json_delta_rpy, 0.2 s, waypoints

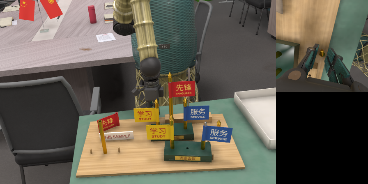R 645 -61 45, 0 0 -100, -100 5 0, 30. Base. Camera 1744 -5 765, -87 -9 -48, -6 99 -8

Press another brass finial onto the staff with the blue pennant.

{"arm": {"position": {"x": 0.1, "y": -0.4, "z": -6.1}, "rotation": {"roll": 0.0, "pitch": -0.1, "yaw": 0.0}}, "base": {"forward": 0.1, "left": 0.0, "turn_left": 0.0}}
